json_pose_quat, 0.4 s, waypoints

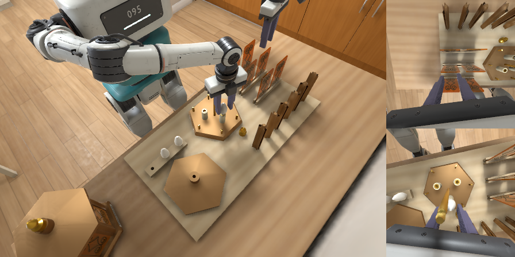R 446 98 127, 0 0 -100, 30 95 0, 40. L 374 405 212, 0 0 -100, 18 -98 0, 40. Base. Camera 763 -265 781, -43 29 -85, 66 75 -8
{"right": {"position": [0.446, 0.098, 0.127], "rotation": [0.000, -0.150, -0.989, -0.001], "gripper": 0.040}, "left": {"position": [0.374, 0.405, 0.212], "rotation": [0.000, -0.996, -0.090, 0.002], "gripper": 0.040}, "base": [0.000, 0.000, 0.000]}

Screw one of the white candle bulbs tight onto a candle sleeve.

{"right": {"position": [0.445, 0.102, 0.127], "rotation": [0.001, 0.305, -0.952, -0.002]}, "left": {"position": [0.373, 0.405, 0.211]}}
